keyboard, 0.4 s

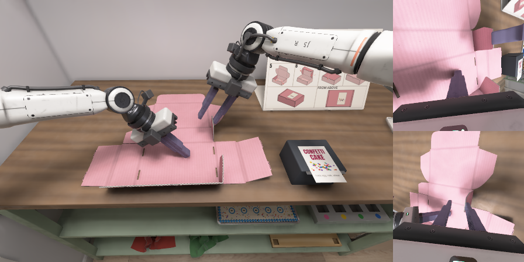R 39 386 442, -39 92 0, 92 39 1, 43. L -35 465 356, 58 81 2, 81 -58 1, 0. Base. Head 0 46. Camera 1342, 0 72 70, 100 0 0

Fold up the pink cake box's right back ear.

R> a35 f34 l5 x8
